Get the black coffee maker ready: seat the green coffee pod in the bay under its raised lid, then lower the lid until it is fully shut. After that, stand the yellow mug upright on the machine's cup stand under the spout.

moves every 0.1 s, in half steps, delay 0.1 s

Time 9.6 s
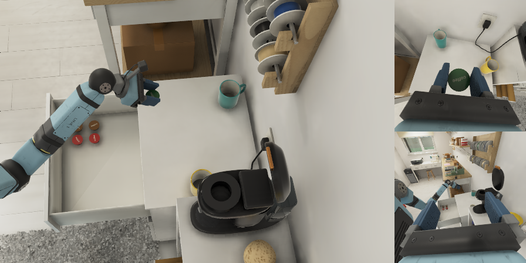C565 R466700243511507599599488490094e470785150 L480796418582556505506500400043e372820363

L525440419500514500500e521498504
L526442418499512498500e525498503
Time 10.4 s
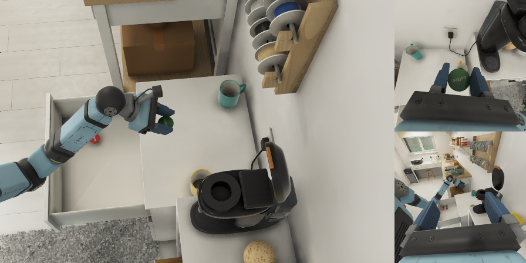C565 R466700243511507599599488490094e470785150 L493772380582556492490501400043e388818363

L532456415498508501500e557490491
L534456414500508500500e560488488
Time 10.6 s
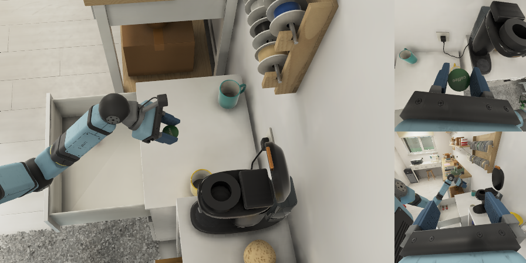C565 R466700243511507599599488490094e470785150 L496767371582556489487500401043e394817362

L534458411500508500500e562488484
L534460411500508500500e565486482
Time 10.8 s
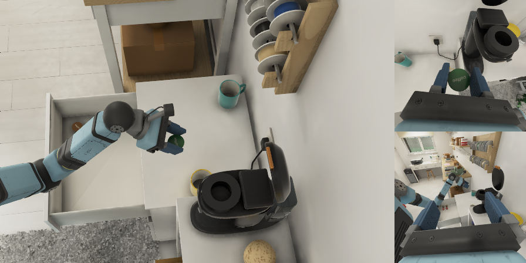C565 R466700243511507599599488490094e470785150 L500763361582556487484500401043e401815360

L534460414500508500500e565484479
L533464420500508500500e561484477
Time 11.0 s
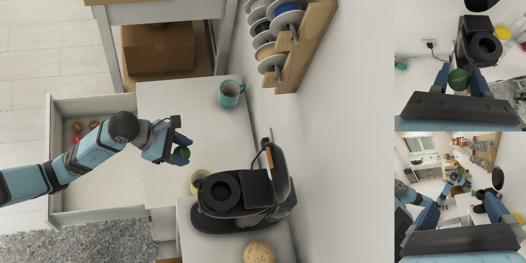C565 R466700243511507599599488490094e470785150 L503759353581556485482501402043e408813358

L530468428499506498500e554484478
L521478450499504498500e539488482
